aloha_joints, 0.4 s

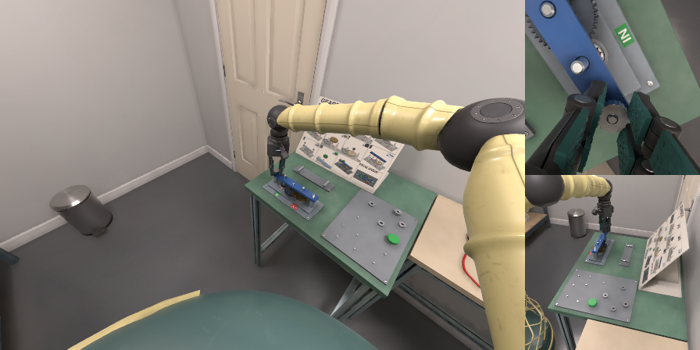R joints 107 -15 68 76 -66 -70 46, 635 395 89, 1 1 -100, -60 80 0, 22. Torso joints 655. Camera 114 52 640, 57 45 -69, 63 -78 0
[1.874, -0.255, 1.194, 1.327, -1.159, -1.214, 0.811, 0.20, 0.655]

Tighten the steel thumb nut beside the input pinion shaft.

[1.937, -0.284, 1.119, 1.323, -1.055, -1.154, 1.515, 0.00, 0.656]
